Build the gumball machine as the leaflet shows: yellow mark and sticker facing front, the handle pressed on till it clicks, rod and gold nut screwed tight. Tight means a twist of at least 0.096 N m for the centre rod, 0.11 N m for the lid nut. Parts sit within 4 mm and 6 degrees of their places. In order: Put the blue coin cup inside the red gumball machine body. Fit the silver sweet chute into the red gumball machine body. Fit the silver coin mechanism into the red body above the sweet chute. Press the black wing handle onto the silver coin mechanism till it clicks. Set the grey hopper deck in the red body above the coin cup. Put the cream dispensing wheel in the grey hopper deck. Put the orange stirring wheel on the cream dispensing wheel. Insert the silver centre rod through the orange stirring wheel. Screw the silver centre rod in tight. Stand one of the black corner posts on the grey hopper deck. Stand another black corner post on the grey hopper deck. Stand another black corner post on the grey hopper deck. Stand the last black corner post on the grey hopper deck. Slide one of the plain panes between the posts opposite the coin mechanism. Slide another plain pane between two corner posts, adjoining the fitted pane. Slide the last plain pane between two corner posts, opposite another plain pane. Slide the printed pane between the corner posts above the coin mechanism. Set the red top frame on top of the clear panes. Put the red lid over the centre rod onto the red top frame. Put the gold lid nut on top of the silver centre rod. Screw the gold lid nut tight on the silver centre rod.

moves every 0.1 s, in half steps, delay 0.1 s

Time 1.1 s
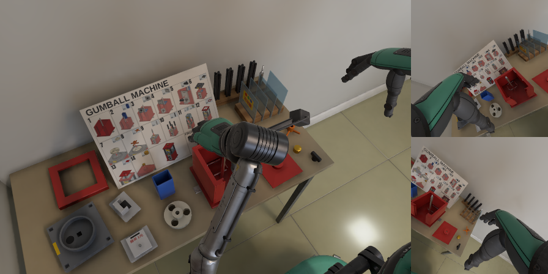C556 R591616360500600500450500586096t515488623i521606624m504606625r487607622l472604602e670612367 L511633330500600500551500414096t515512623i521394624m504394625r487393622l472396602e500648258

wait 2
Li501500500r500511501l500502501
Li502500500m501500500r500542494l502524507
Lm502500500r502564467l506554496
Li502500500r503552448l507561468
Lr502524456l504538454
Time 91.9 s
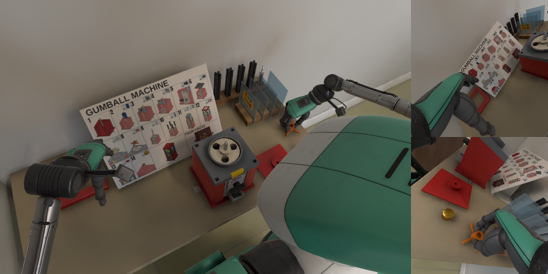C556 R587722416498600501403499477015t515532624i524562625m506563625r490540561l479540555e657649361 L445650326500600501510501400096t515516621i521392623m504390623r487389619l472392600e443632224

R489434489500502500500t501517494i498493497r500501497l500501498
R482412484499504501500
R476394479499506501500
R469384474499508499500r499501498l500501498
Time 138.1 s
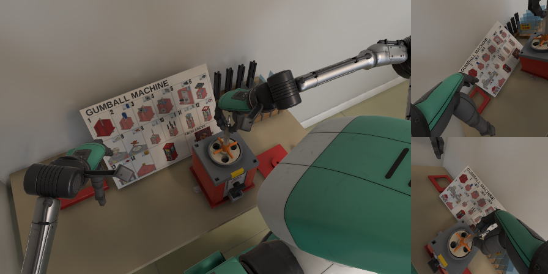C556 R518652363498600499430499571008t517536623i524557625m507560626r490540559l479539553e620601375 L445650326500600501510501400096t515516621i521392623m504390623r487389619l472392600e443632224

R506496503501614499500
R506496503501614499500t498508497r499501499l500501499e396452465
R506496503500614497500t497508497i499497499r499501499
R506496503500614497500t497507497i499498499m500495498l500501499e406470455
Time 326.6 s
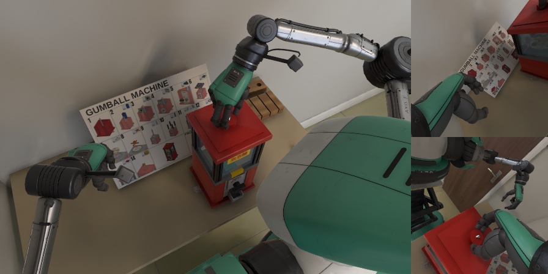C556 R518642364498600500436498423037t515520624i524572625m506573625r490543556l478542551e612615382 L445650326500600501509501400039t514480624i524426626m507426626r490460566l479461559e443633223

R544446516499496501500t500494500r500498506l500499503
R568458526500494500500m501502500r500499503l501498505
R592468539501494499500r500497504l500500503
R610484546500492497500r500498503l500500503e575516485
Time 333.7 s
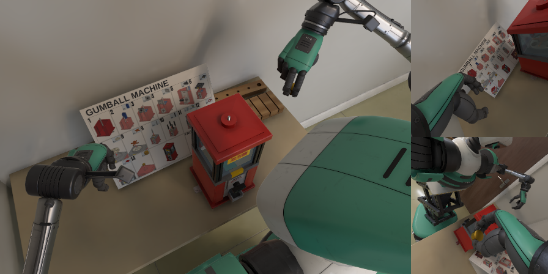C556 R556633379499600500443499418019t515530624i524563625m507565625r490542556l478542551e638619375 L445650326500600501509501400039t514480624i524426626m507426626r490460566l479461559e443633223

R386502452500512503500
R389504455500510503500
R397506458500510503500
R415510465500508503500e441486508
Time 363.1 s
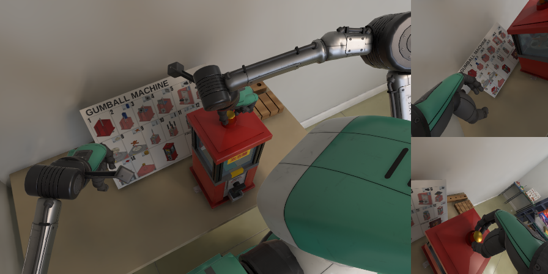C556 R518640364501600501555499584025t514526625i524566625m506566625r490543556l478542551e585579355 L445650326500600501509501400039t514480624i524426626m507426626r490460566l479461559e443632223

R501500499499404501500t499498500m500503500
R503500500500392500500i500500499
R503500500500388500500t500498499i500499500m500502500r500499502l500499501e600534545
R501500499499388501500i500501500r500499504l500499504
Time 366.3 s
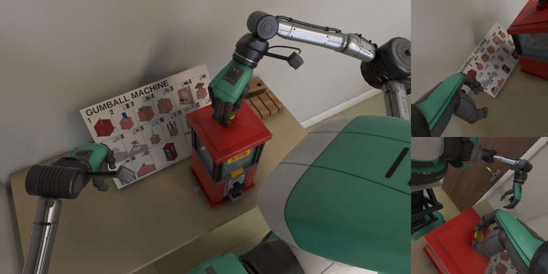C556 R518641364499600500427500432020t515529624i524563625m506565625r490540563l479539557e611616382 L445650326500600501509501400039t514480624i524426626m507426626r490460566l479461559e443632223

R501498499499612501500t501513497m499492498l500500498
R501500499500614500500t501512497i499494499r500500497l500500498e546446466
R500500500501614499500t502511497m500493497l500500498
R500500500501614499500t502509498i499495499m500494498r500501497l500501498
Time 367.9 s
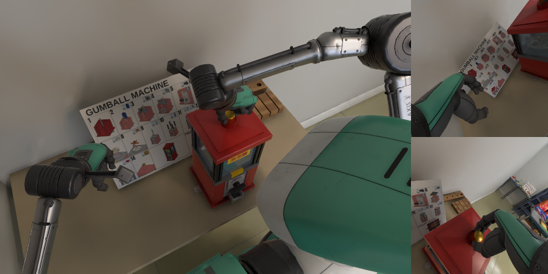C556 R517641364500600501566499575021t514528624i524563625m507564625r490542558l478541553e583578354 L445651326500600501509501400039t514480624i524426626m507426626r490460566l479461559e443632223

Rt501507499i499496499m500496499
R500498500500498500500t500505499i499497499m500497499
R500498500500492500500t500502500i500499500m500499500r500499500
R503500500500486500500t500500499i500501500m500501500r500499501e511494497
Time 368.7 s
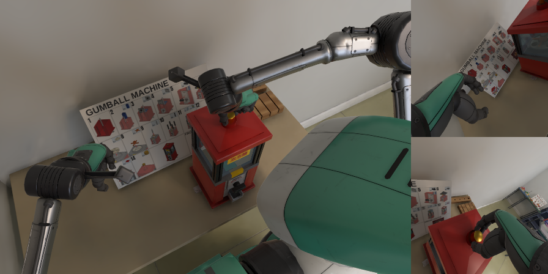C556 R517641364501600501545499589025t515525624i524565626m507566625r490542557l478541551e587578354 L445650326500600501509501400039t514480624i524426626m507426626r490460566l479461559e443632223

R501500499499392501500l500500501
R501498499500388503500t500499500i500504500m500502500r500499502
R501500499500388503500r500497504l500498505e601550546
R500500500499388501500r500499506l500499504
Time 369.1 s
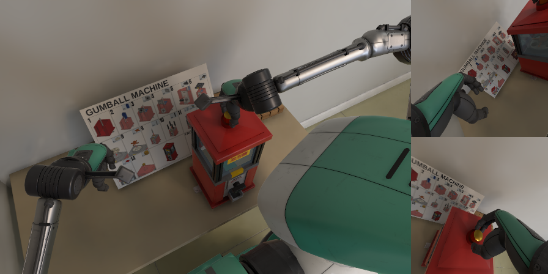C556 R518640364500600501469499595032t514523624i524570626m507570625r490541558l478541552e605582363 L445650326500600501509501400039t514480624i524426626m507426626r490460566l479461559e443632223

R500500500499390501500l500499502
R501500501499390501500r500501503l501499503e570578537
R503500500499388501500r500500502
R500500500499388501500r500500502
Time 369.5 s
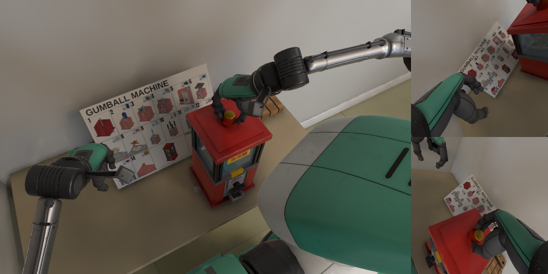C556 R518641364500600501410500545032t515523624i524571626m507570625r490541564l479539557e622596371 L445650326500600501509501400039t514480624i524426626m507426626r490460566l479461559e443632223

R499500501497390503500i500499500l500500502e501562530
R499500501497388503500r500500501
R499498501497388503500
R500500500499388501500e430542529
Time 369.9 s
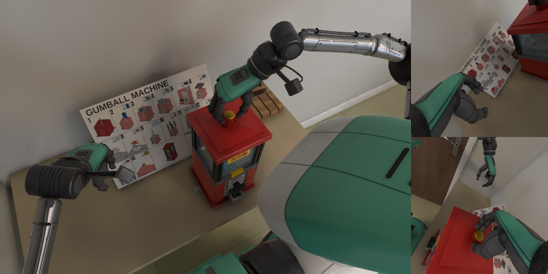C556 R518641364499600501406499467032t515523624i524570626m507570625r490541566l479539559e623609378 L445650326500600501509501400039t514480624i524426626m507426626r490460566l479461559e443632223

R500500500499388499500
R499498499499388499500e399518515
R499498499499388499500
R499498499499394499500e398504496
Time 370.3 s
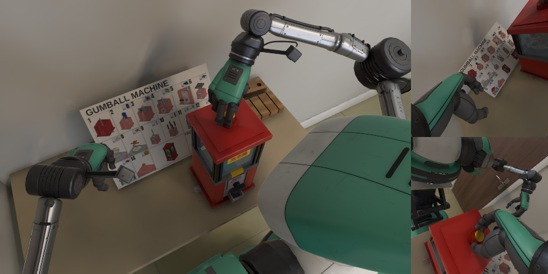C556 R518641364498600501458500409032t515523624i524570626m507570625r490541566l479539560e607616382 L445650326500600501509501400039t514480624i524426626m507426626r490460566l479461559e443632223

R499500499497432497500
R500500497497472497500
hold
hold
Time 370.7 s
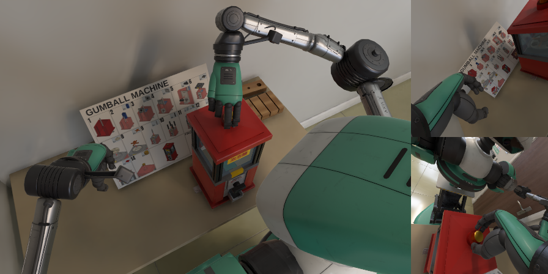C556 R518641364498600499498499400032t515523624i524570626m507570625r490541566l479539560e594617382 L445650326500600501509501400039t514480624i524426626m507426626r490460566l479461559e443632223

hold
hold
R500498500501508499500t500505500i500494500m500495500
R500500500501518499500
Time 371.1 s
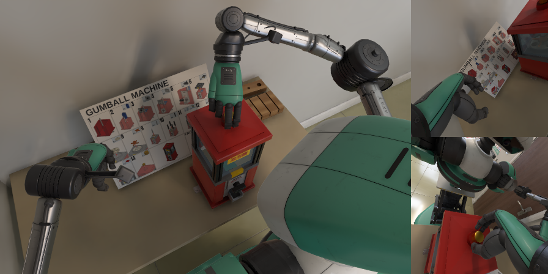C556 R518641364499600499497499400032t515523624i524570626m507570625r490541566l479539560e593617382 L445650326500600501509501400039t514480624i524426626m507426626r490460566l479461559e443632223

R500500500501530499500t500505500m500495500
R500500500500544500500t501503499i500498499m500499499
R500500500500566500500t501509498i499496499m499496498r500500498l500501498e566492502
R501500499501586501500t502512496i499495498m499494497r500500497l501500497
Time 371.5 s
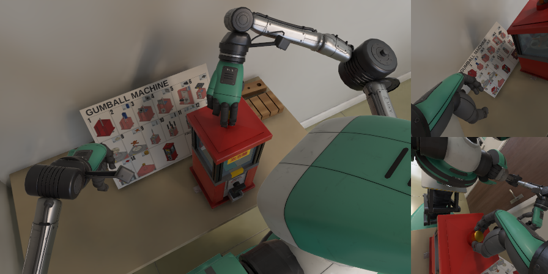C556 R518641364500600500472500404023t514527624i524564625m507566625r490541566l479539560e598617382 L445650326500600501509501400039t514480624i524426626m507426626r490460566l479461559e443632223

R501498499501602501500t502513497i499494498l501501497
R501498499499610501500r500500497l501501497e592476482
R501498499499614501500t502512497i499494498m500494498r500500497
R501498499499614501500l500500498e567454468
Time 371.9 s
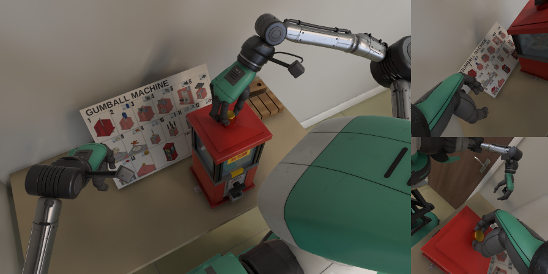C556 R518641364500600500415500448020t515529624i524564625m506565625r490541562l479540556e616614381 L445650326500600501509501400039t514480624i524426626m507426626r490460566l479461559e443632223

R501500499500614500500t501511497r500500497l500500498
R501498499500614500500t501510497m500495498l500500498
R500498500501614499500r500501497l500501498e493428465
R500498500503614500500t501509498i499494499l500501498
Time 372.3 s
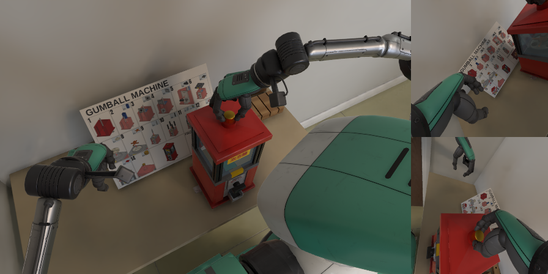C556 R518641364500600499404500526020t514530624i524564625m506566625r490541559l479540553e625603374 L445650326500600501509501400039t514480624i524426626m507426626r490460566l479461559e443632223

R500498500503614500500r499501498e442416459
R501498501503614500500
R501498501503614497500e405442467
R501498501503614497500t501508498m500495499r500501499l500501499
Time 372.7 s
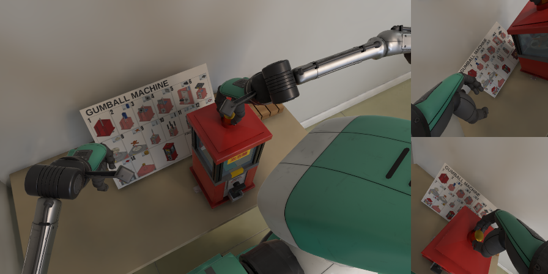C556 R517641364498600500453500588020t515529624i524564625m506565624r490542557l478541552e615587367 L445650326500600501509501400039t514480624i524426626m507426626r490460566l479461559e443632223

R501498501501612499500t500507498i499496498m500496499
R501498501501612499500t500506498m500497499
R501498501501614499500i499497499m500498500r500501499e406482458
R501498501501606499500e418484454
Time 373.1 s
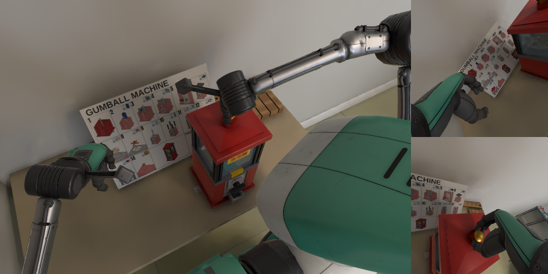C556 R517641364499600500532500595021t515528624i524564625m506564625r490542556l478542551e594580360 L445650326500600501509501400039t514480624i524426626m507426626r490460566l479461559e443632223

R501496499503566500500t500511497i499495499m500497499r500501500
R501496499501526501500t500512497m500496498
R503498500500504500500t500510498
Rt500507499m500497499
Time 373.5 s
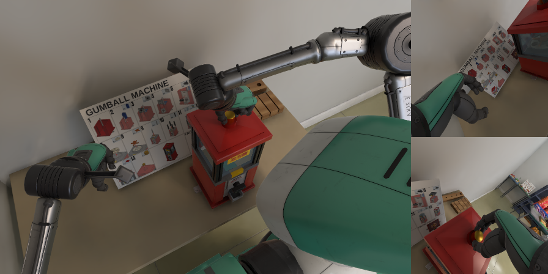C556 R517641364499600501567500574020t514529624i524563625m506565625r490543556l478542551e583578354 L445650326500600501509501400039t514480624i524426626m507426626r490460566l479461559e443632223

Rt500506499i499497499
R503498500500492500500t500502499i500499500m500499500
R504498499499484499500t500500499i500501500m500501500
R504498499499472499500t500499500i500502500m500502500
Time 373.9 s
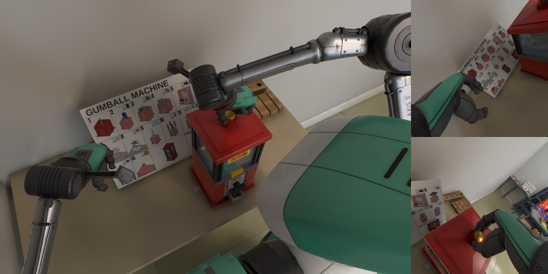C556 R517641364500600501564499576022t515527624i524564625m506565625r490543556l478542551e583579354 L445650326500600501509501400039t514480624i524426626m507426626r490460566l479461559e443632223

R503498500499456499500t500499500i500502500m500503500
R503498500500428500500t500498500i500503500m500503500e555498516
R503500500500404500500t499498500i500503500m500503500
R504500499500392500500
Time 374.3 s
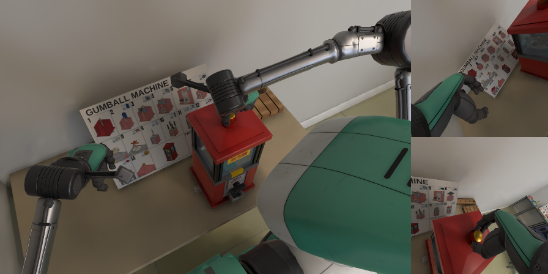C556 R518641364501600501529499596027t515525624i524567625m506568625r490543556l478542551e590578356 L445651326501600501509501400039t514480624i524426626m507426626r490460566l479461559e443632223

R501500499499388501500t500499500i500502500r500498502l500498502e600534545
R500498500499388501500i500502500m500501500r500499503l500499503
R501498499499388501500r500498507l501498506
R501500499499388501500l500500504e589574542
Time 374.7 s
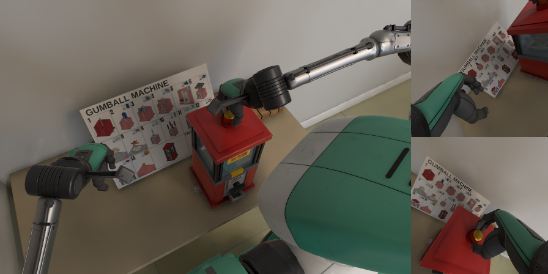C556 R518640364500600501452499588031t514524624i524569625m506570625r490542558l478541553e610585365 L445650326500600501509501400039t514480624i524426626m507426626r490460566l479461559e443632223

R500502500499388501500r500499503l500499502
R500500500497388503500r500500502l500500502
R501500501497390503500r500500502e529572530
R501500501497390503500
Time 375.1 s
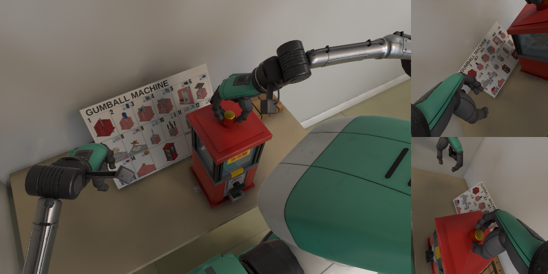C556 R518641364500600501403499526031t515524624i524570625m506570625r490541563l478540557e624601373 L445650326500600501509501400039t514480624i524426626m507426626r490460566l479461559e443632223

R500500500499388501500r500500502l500500501
R497500500499388501500e455548531
R497500500499388501500
R497498500497388500500l501499501e416528523
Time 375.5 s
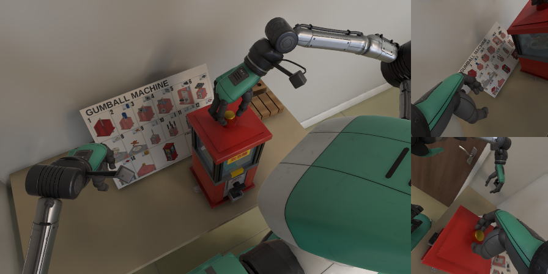C556 R518641364498600501414499449031t515524624i524570625m506570625r490541566l478540558e621612379 L445650326500600501509501400039t514480624i524426626m507426626r490460566l479461559e443632223

R500500500499386499500
R500498500499386499500e391512506
R499498499499394499500
R500498497499432499500
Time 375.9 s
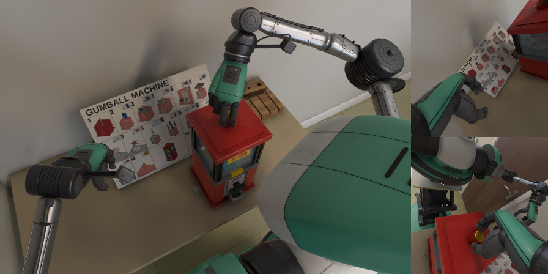C556 R518641364498600500478499403031t515524624i524570625m506570625r490541566l479539559e602617383 L445650326500600501509501400039t514480624i524426626m507426626r490460566l479461559e443632223

R500500497
R503500500500496497500
hold
R500500500
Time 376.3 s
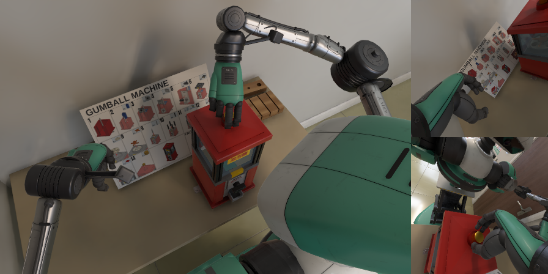C556 R518641364499600499498499400031t515524624i524570625m506570625r490541566l479539559e594618382 L445650326500600501509501400039t514480624i524426626m507426626r490460566l479461559e443632223

Rt500502500i500498500m500498500
R496500499500506500500t500504500i500496500m500495500
R496502499501510499500i500496500
R500502500501516499500t500504500i500496500m500495500e514492500
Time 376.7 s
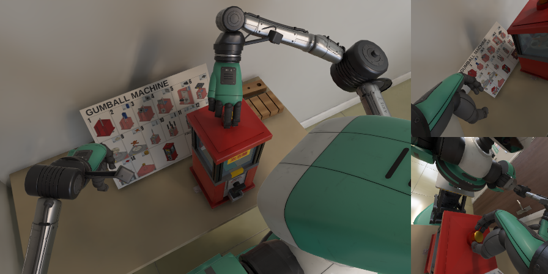C556 R518641364499600499495499400026t515526624i524567625m506567625r490541566l479539559e593618382 L445650326500600501509501400039t514480624i524426626m507426626r490460566l479461559e443632223

R501500499500520500500t500498500i500496500m500495500
R501498499500530500500i500496500m501500500
R500500500500544500500i500495500m500501500
R500500500500566500500i500495500e564496502
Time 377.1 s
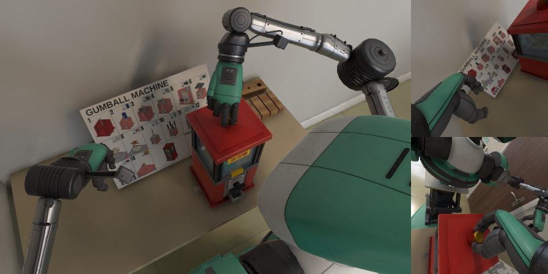C556 R518641364500600500477500403024t514524624i524563625m507565625r490541566l479539559e597617382 L445650326500600501509501400039t514480624i524426626m507426626r490460566l479461559e443632223

R500500500500586503500t501509499i499497499m499494499r500500499
R501500501500602503500t502517496i498494497m500491497r500500497l500500497e592480488
R501498501500610500500t502523493i498491496m500488495
R501498501500612500500t502524492i498488495m499487494r500500497l501500497
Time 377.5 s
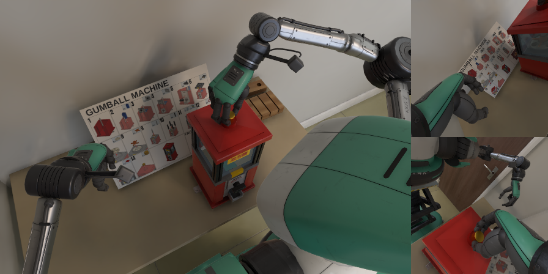C556 R518641364499600500424499435020t515528624i524562625m506564626r490541564l479539558e613615382 L445650326500600501509501400039t514480624i524426626m507426626r490460566l479461559e443633223

R500500500499612501500m499486494r500500497l501501498e560456469
R500498500500612500500l501501498
R503498500500614500500r500500497l500500498
R503498500501614499500r500500497l500500498e488428465
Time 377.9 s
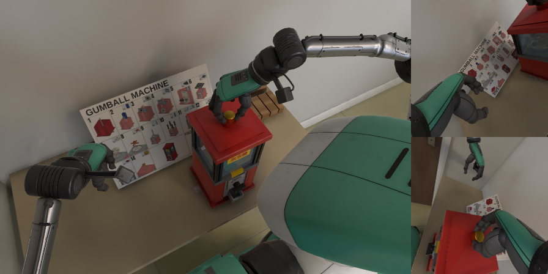C556 R517641364499600499400500510019t514529624i524561625m506564625r490541561l479540555e625606376 L445650326500600501509501400039t514480624i524426626m507426626r490460566l479461559e443632223

R501498501503610500500
R501498501503594500500m499485494r500501497l500501498
R504496501503576500500e451442470
R504498501501566499500
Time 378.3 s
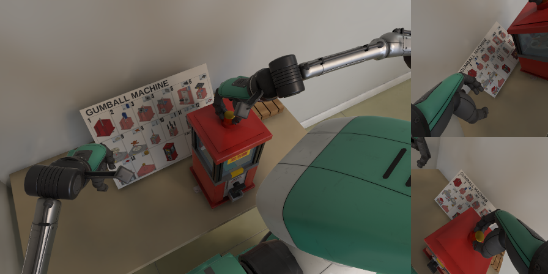C556 R517641363498600500432499573019t513529624i524561624m506564625r490541558l479540552e619593369 L445650326500600501509501400039t514480624i524426626m507426626r490460566l479461559e443632223

R503498500501564499500t505523492r499501499l500501499
R503496500501564499500
R504496501500564497500e439480484
R504496501500564497500
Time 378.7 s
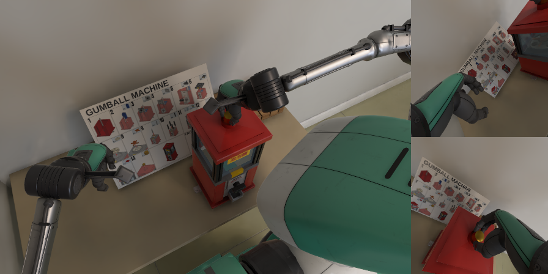C556 R517641363498600501470499596018t512529623i525561624m506564625r490542556l478541551e609584364 L445651326500600501509501400039t514480624i524426626m507426626r490460566l479461559e443632223

R506496500500562497500
R504496499501548499500
R504498499501532499500t507523492i497489496r500501499
R506496500501522499500
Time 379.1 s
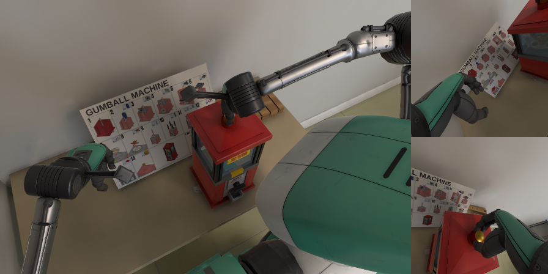C556 R517641364499600501508499600018t512529623i525560624m506564625r490542556l478542551e598581361 L445651326500600501509501400039t514480624i524426626m507426626r490460566l479461559e443632223

R506496500500522497500
R504496499500522497500
R504498499500522500500
R504496499500522500500t508523492
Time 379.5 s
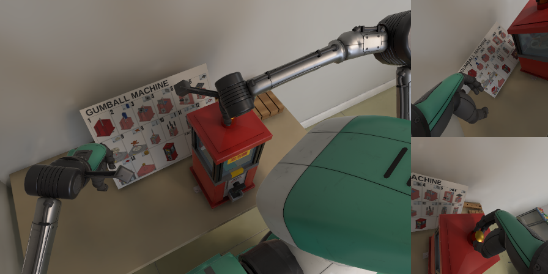C556 R517641364500600501523499597018t513529624i524561625m506564625r490543556l478542551e593580360 L445650326500600501509501400039t514480624i524426626m507426626r490460566l479461559e443632223

R504496499500522500500
R504496499500522497500
R504496499499522499500
R504496499500522500500
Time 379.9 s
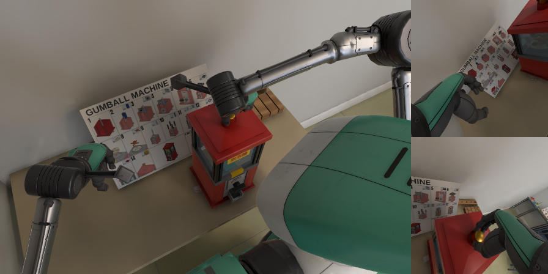C556 R517641364500600501538499593018t513529624i524561625m506564625r490543556l478542551e590580358 L445650326500600501509501400039t514480624i524426626m507426626r490460566l479461559e443632223

R504496499500522500500
R503496497501520499500
R503496497501520499500e485494484
R503496497500522500500e486488480
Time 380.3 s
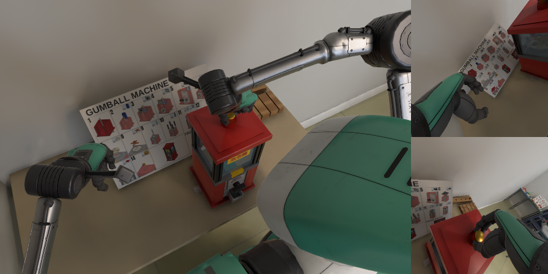C556 R517641364500600502551499586018t513529624i524561625m506564625r490543556l478542551e587580357 L445650326500600501509501400039t514480624i524426626m507426626r490460566l479461559e443632223

R503496497499522499500
R504496499499522499500
R503496497500520500500t509523492m500485493
R503496497500514500500
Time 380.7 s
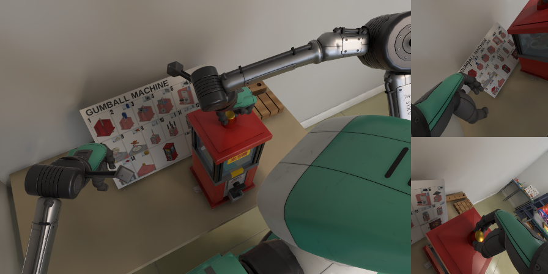C556 R517641364500600501563499578018t513529624i524561625m506564625r490543556l478542551e584579355 L445650326500600501509501400039t514480624i524426626m507426626r490460566l479461559e443632223

hold
hold
R503498497t507518494i498492497m499489495
R503500497t502506498i499497499m500496498
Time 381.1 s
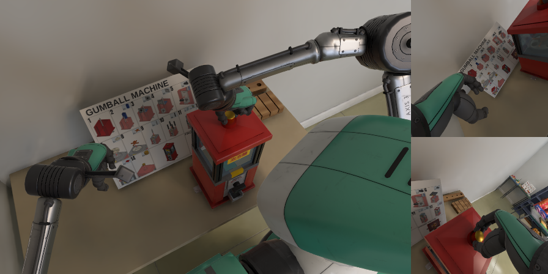C556 R517641364500600501566499575018t513529624i524561625m506564625r490543556l478542551e583579355 L445650326500600501509501400039t514480624i524426626m507426626r490460566l479461559e443632223

Rt500499500i500501500m500501500
R503498497t500499500i500501500
R501490499t500498500i500502500m500502500
R501482499t500498500i500502500m500502500
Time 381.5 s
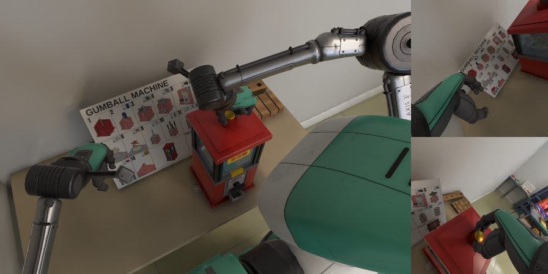C556 R517641364500600501566499575022t513527624i525563625m506565625r490543556l478542551e583579355 L445650326500600501509501400039t514480624i524426626m507426626r490460566l479461559e443632223

R510470501500496500500t501495500i500506500m500506500r500499501l500499501
R521460507500490500500t502493500i500509500m500507500r500499502l501498503
R541452516500480500500t502496500i499508500r500498506l501498505e559484500
R562452523500472500500r500499504e585486506
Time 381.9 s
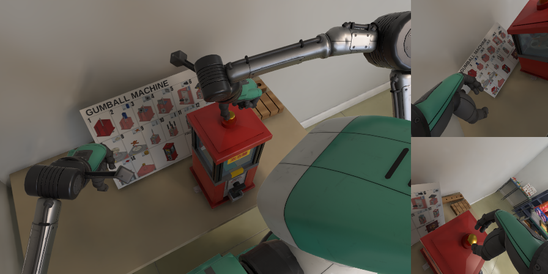C556 R520634365500600501562499578035t514521624i525570625m506572625r490542557l478540553e586578354 L445650326500600501509501400039t514480624i524426626m507426626r490460566l479461559e443632223

R582456532499462499500t501501501e613498515
R592462536499456499500r500498503l500500502
R590470535500458500500r500498503
R576476529500464500500r500499503l500500502
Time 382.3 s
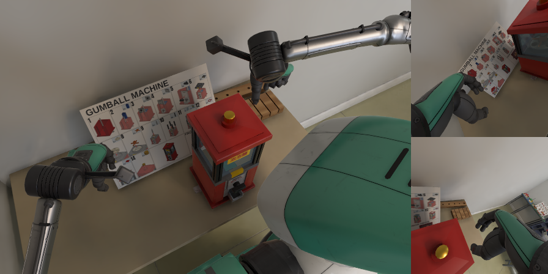C556 R537626371500600501538499592037t515521625i524573625m506573625r490540562l479539557e608578357 L445650326500600501509501400039t514480624i524426626m507426626r490460566l479461559e443632223

R555482522499474499500l500500502
R534488514500484497500r500501501
R516494504r500501501
R504496501500498500500r500501501l501500501
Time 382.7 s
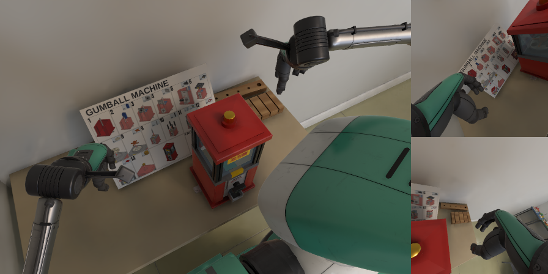C556 R548623376500600501522499597037t515521625i524573625m506573625r490540565l478539559e626584360 L445650326500600501509501400039t514480624i524426626m507426626r490460566l479461559e443632223

R500498500
Rr500500501
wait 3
R501498501
hold
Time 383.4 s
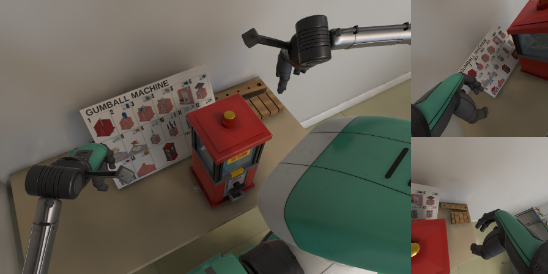C556 R548622376500600500522500598037t515521625i524573625m506573625r490540566l479539560e627584360 L445650326500600501509501400039t514480624i524426626m507426626r490460566l479461559e443632223

hold
hold
hold
hold
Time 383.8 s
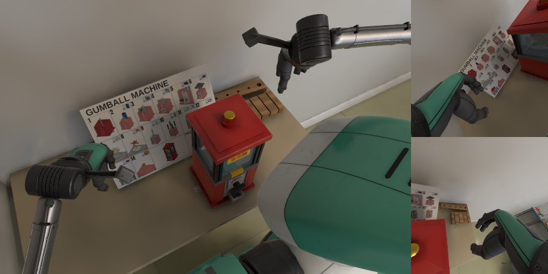C556 R548622376500600500522500598037t515521625i524573625m506573625r490540566l479539560e627584360 L445650326500600501509501400039t514480624i524426626m507426626r490460566l479461559e443632223

hold
hold
hold
hold
